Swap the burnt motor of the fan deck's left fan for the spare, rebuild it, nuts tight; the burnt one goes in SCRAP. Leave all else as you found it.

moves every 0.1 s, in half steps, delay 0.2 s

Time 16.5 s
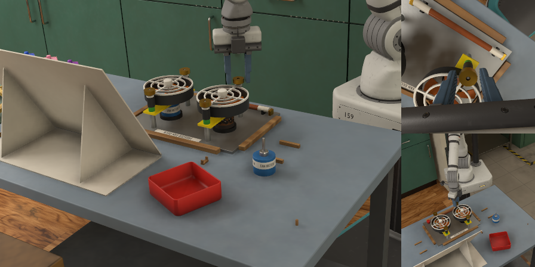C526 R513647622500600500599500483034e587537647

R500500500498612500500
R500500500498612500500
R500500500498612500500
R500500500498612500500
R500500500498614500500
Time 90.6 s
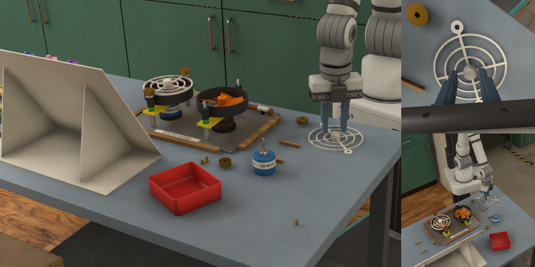C526 R565666589500600500600500504031e599536637

R423452538500486500500
R416454540502486502500
R416456542502486502500
R416456542502488500500
R414460542502488500500
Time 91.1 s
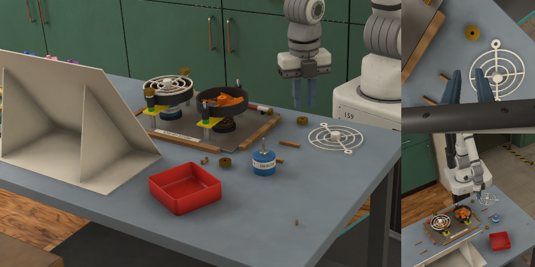C526 R547654598500600499599500517020e600534645

R414464542502486502500
R421472539500486502500
R432480535500486500500
R448494524502486500500
R466502516502488502500
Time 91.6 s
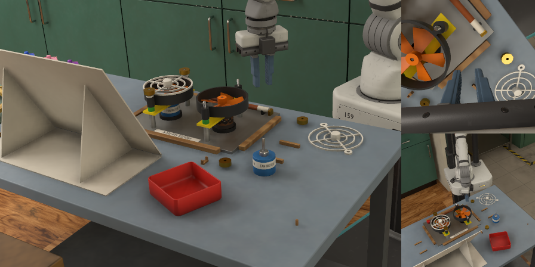C526 R525643609500600499596500529020e594535646

R484504507
R496502501500498500500
hold
hold
R500510500
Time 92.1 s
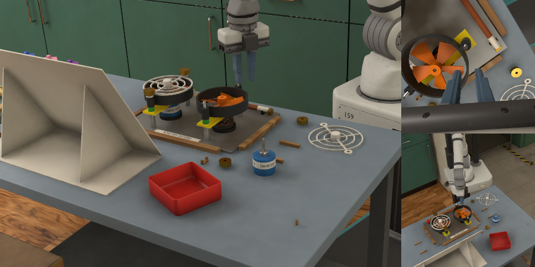C526 R517643612500600500593500537020e589536645

R498522500
R498530500
R500532500
R500526500
R500520500
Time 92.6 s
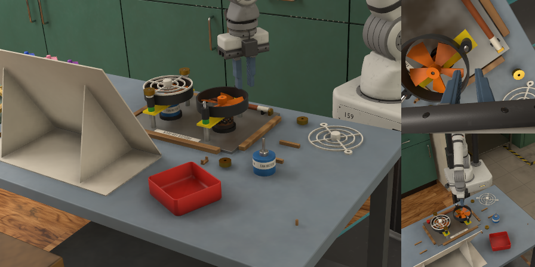C526 R517648612500600500593500537020e586537644

R500512500
hold
hold
R500498500500500502480
hold
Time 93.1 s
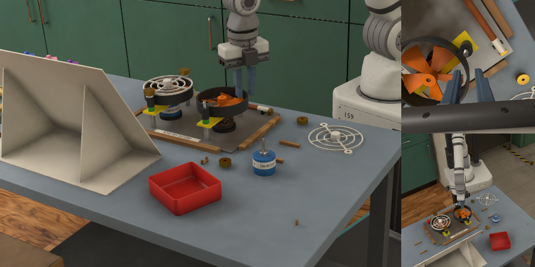C526 R517652612500600500593500537020e585538643

hold
hold
hold
hold
hold
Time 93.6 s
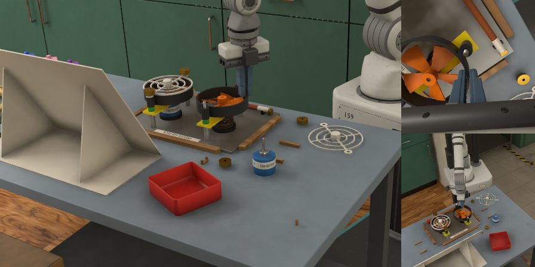C526 R517652612499600500593501537002e585538643

hold
R500482500
R500464500
R502452500
R502452500
R503454495
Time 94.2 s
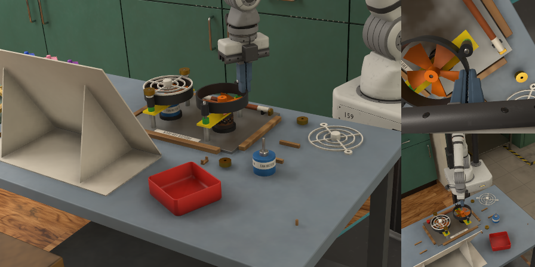C526 R517647612499600500593501537002e588537645

R509458487
R524466470
R542478451
R559490430
R567500420
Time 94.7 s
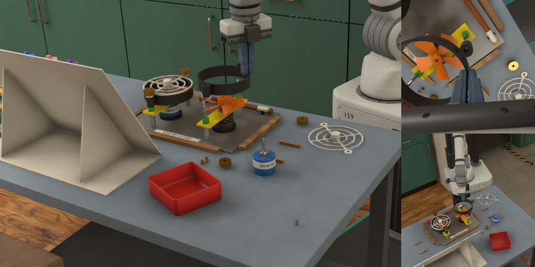C526 R520636608499600500593501537002e595535646

R568508416
R570514414
R570522414
R570528416
R568534418498500498500
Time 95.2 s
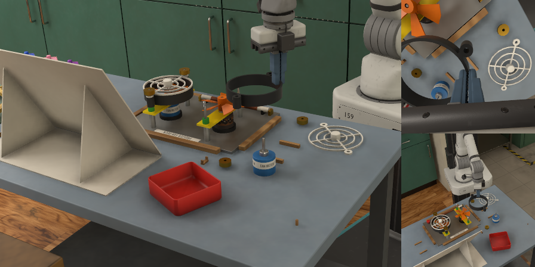C526 R538637586499600500593501537002e598535641

R565538419
R564546423
R562554427
R554566433
R544574446
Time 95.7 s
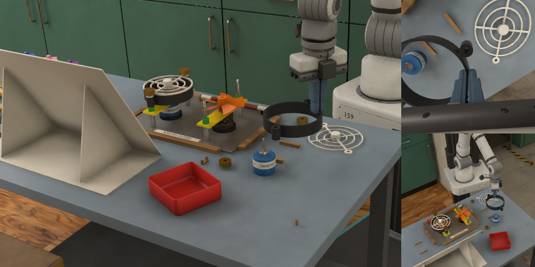C526 R556648565499600500593500537002e597538629

R527572465
R513562484
R503544495
R500526498
R500514500
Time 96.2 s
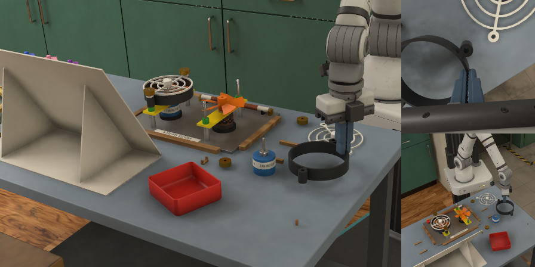C526 R564664555500600500593500537002e594543617

R500506502500500500512
hold
hold
hold
hold
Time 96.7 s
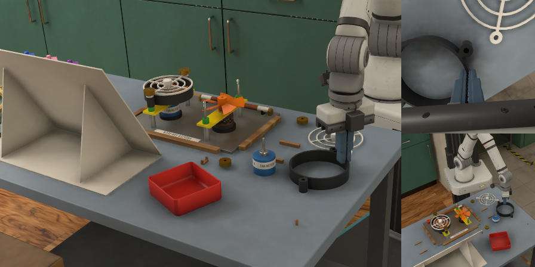C526 R564668555500600500593500537008e593544614

hold
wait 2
R500484500500502500522
R496470501500506500500
R485466513500516500500
R470470527500524500500
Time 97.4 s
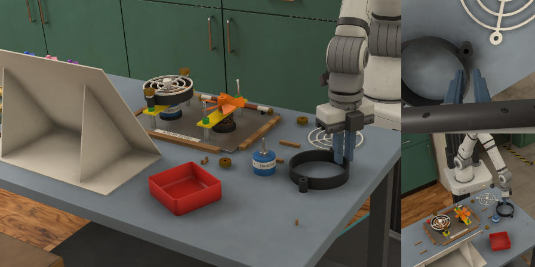C526 R564666555500600500593500536014e594543616

R451468541500528500500
R438464553500528500500
R431464560500528500500
R426466563500528500500
R424468564500528500500
